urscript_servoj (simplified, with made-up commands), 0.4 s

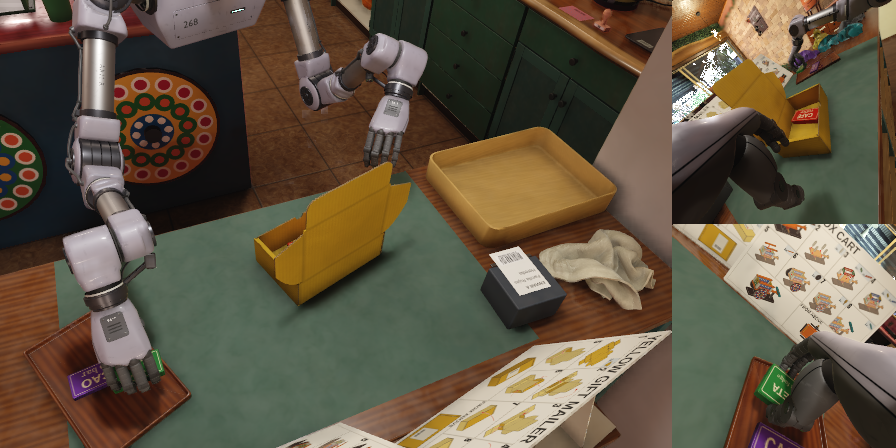R joints 29 27 77 21 -69 4, 614 -489 70, 1 -1 -100, 98 -17 1, 43, tips 15 17 124, 23 76 125, 5 75 125, -13 75 122, -33 71 109. L joints 18 2 121 43 -105 -35, 491 154 151, 9 -15 -99, -50 85 -17, 57, tips 15 -11 125, 24 -82 125, 5 -83 125, -14 -83 122, -36 -83 109. Torso joints 491. Base. Camera 1132 -541 888, -51 47 -72, 63 77 5
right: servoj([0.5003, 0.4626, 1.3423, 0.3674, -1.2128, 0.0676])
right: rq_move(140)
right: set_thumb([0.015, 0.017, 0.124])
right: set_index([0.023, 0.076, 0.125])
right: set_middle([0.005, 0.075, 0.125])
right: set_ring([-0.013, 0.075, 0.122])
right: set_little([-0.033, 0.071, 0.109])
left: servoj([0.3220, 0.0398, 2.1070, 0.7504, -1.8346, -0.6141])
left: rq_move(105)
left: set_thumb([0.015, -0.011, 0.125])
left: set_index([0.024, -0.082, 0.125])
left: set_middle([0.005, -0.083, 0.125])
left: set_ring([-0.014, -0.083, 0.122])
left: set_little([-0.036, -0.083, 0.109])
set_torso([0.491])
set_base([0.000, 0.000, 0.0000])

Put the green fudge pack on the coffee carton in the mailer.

right: servoj([0.4318, 0.4496, 1.5677, 0.5236, -1.3579, -0.1262])
right: rq_move(179)
right: set_thumb([0.016, 0.036, 0.120])
right: set_index([0.022, 0.064, 0.123])
right: set_middle([0.005, 0.068, 0.123])
right: set_ring([-0.013, 0.072, 0.121])
right: set_little([-0.033, 0.070, 0.109])
left: rq_move(104)
left: set_little([-0.036, -0.083, 0.108])
